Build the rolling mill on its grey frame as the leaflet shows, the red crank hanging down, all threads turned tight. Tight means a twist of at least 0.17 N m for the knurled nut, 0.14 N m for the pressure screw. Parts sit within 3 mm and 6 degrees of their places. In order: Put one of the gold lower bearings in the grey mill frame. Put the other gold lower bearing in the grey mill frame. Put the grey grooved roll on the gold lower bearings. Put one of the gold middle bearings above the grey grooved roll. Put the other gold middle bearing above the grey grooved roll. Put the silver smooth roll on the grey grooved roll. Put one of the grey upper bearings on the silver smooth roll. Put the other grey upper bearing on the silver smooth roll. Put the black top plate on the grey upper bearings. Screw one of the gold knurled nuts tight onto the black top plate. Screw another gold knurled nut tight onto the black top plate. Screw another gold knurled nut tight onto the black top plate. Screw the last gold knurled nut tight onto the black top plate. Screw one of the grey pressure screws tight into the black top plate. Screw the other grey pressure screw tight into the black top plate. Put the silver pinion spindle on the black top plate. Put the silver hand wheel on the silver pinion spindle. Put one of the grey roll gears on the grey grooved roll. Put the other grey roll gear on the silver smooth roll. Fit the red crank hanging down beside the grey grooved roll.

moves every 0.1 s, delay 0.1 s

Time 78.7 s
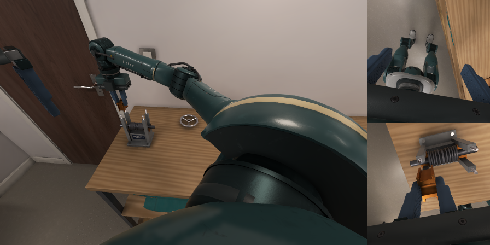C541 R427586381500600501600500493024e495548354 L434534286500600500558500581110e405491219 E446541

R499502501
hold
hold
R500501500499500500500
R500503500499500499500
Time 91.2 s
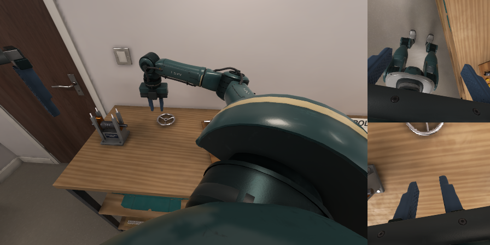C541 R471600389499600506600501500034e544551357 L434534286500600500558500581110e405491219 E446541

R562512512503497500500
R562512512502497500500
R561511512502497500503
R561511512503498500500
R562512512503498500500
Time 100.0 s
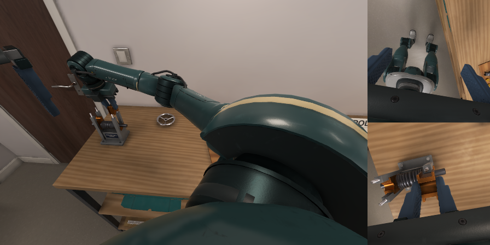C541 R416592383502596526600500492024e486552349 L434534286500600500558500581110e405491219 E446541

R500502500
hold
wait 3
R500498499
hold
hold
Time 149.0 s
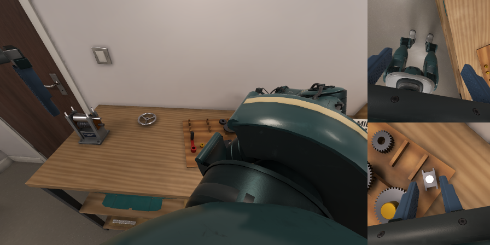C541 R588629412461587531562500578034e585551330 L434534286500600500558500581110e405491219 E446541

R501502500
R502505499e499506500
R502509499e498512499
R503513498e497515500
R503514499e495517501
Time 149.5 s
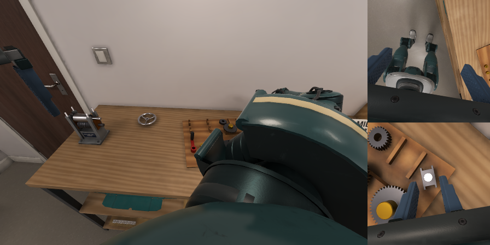C541 R589632412461587531562500578034e584555330 L434534286500600500558500581110e405491219 E446541

R502514499e494517501
R500511499e496514501
R500507499e497509500
R500503500e498505501
hold
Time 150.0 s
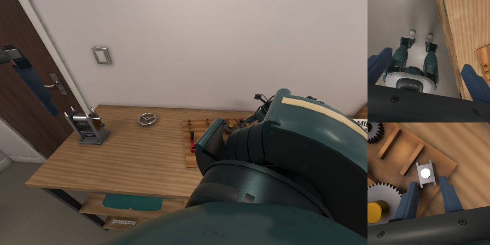C541 R589637411461587531562500578034e582562331 L434534286500600500558500581110e405491219 E446541

hold
R500500500500500500475
hold
hold
hold
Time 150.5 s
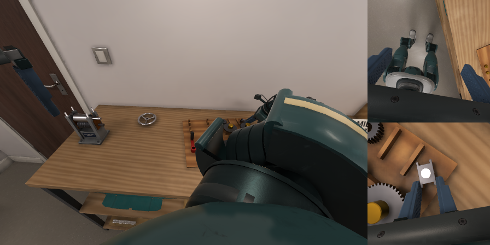C541 R589637411461587531562500578024e582562331 L434534286500600500558500581110e405491219 E446541

hold
hold
R500493500
R499486500e508494493
R495477499499501500500e513487487
R490470497499503500500e519477482
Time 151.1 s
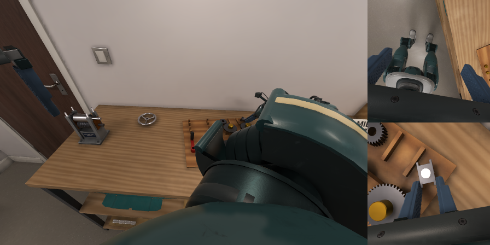C541 R588632411461587531563500578024e585559327 L434534286500600500558500581110e405491219 E446541

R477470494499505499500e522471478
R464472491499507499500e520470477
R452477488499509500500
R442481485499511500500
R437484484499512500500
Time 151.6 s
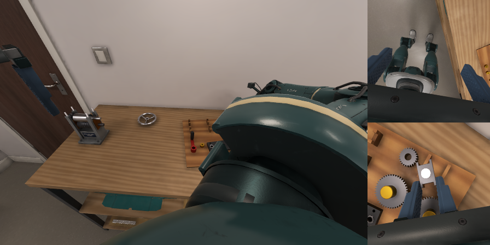C541 R568618406469588535574500568024e594541317 L434533286500600500558500581110e405491219 E446541

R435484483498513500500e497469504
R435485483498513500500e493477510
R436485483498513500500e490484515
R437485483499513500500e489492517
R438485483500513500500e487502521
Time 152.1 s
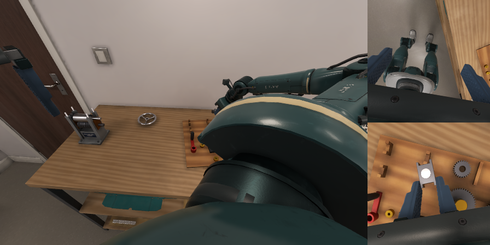C541 R533609397479589539587500548024e590530323 L434534286500600500558500581110e405491219 E446541

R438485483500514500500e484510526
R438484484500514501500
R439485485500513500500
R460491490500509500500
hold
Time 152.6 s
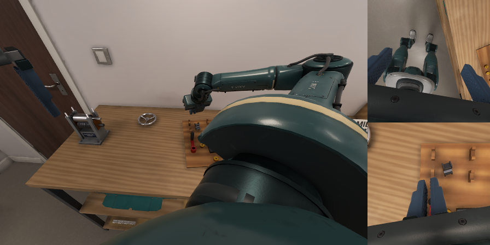C541 R503602388488589544596499528007e578536339 L434534286500600500558500581110e405491219 E446541

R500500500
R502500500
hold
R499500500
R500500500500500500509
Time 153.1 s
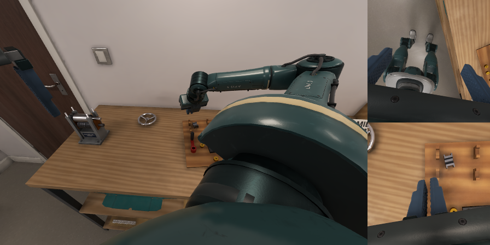C541 R502602388488589544596499527007e578536339 L434534286500600500558500581110e405491219 E446541

R501501501499502502500
R502503503496506504518
R504506505492511508500
R504508507488516513510
R506511509485521516500
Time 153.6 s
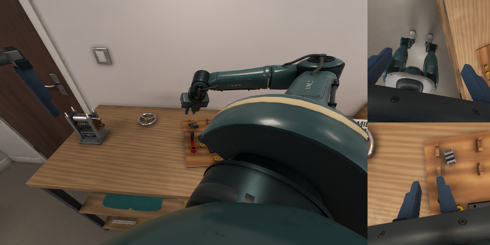C541 R504604390483592536598513511034e578536339 L434534286500600500558500581110e405491219 E446541

R507512510482525518510
R508513511480527518500
R507512512478527517505
R507512511477527515500
R507512511477526513503
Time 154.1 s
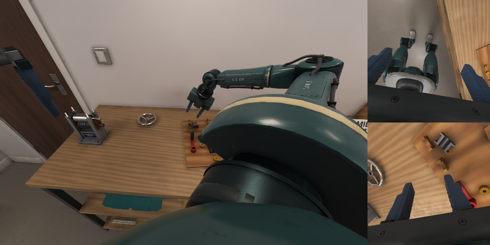C541 R508611396466593512581536454049e577537340 L434534286500600500558500581110e405491219 E446541

R507512511475526512500
R507511511474526511500
R506514511474525509500
R506518510475523508500
R505522509479518506500
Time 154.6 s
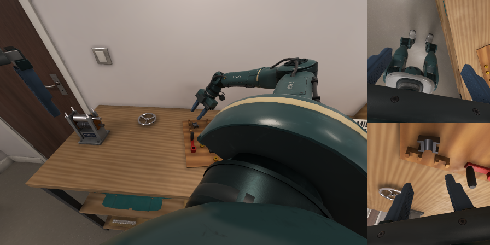C541 R511619402449585489542513410052e569541347 L434534286500600500558500581110e405491219 E446541

R504525507485513504500
R502522504491508502500
R501517502496504501500
R500510501
R500504500
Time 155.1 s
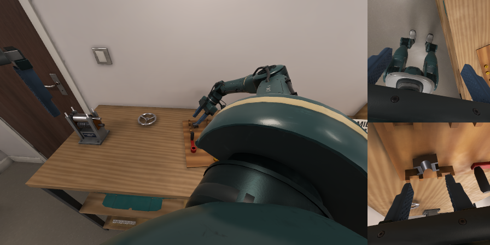C541 R512629404443581483529500404052e560546352 L434534286500600500558500581110e405491219 E446541

hold
hold
hold
R500502500
R500505499
R499510498
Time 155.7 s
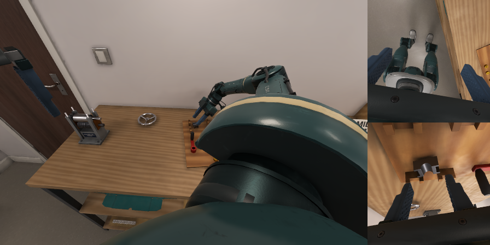C541 R512630404444581483529500404052e560547352 L434534286500600500558500581110e405491219 E446541

R499513499500501500500
R499514499
R500514500
R500512500
R500508500
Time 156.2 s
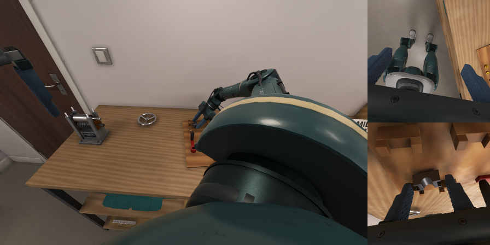C541 R512638404443581483528500404052e557550353 L434534286500600500558500581110e405491219 E446541

hold
hold
R500500500500500500477
hold
hold
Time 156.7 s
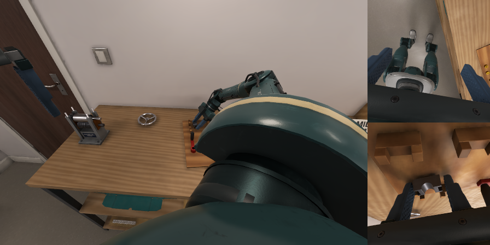C541 R512638404443581483528500404040e556551353 L434534286500600500558500581110e405491219 E446541

hold
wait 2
R500495500
R500489499
R498482499502499498500
R495479498506497496500
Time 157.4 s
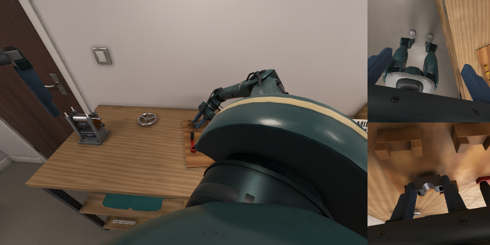C541 R512635404444581483528500404040e559548352 L434534286500600500558500581110e405491219 E446541

R490481495512494492500
R485485493517492489500
R482491492521490487500
R480497492523489486500
R479500492524488484500
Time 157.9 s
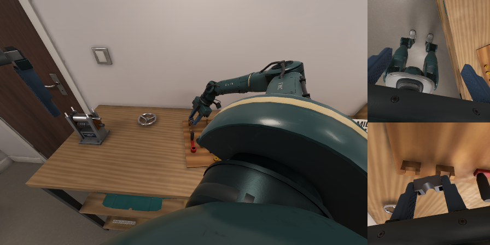C541 R505628400462592503543521412040e568541347 L434534286500600500558500581110e405491219 E446541

R480502492523488483500
R479503491523488481500
R478505491523488479500
R476505492523487477500e467511518
R476506492523487475500
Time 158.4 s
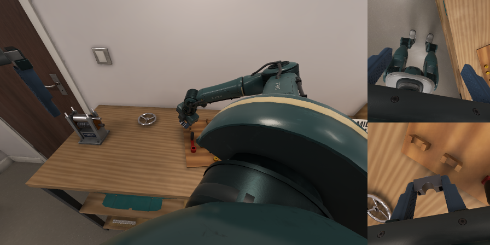C541 R493630395490592538572533439040e559545352 L434534286500600500558500581110e405491219 E446541

R476504492522488474500
R478507490520489473500
R478506491518490474500
R481506492516493478500
R486505493512495483500e458513501
